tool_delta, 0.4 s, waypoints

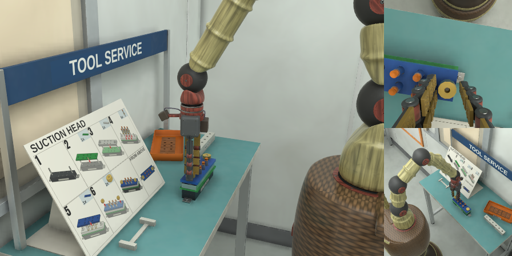R 10 517 1072, 1 100 0, -13 0 -99, 35. Base. Camera 605, 1 34 94, 100 -3 0

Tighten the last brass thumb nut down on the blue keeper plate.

R500500502500500448500 B500500500
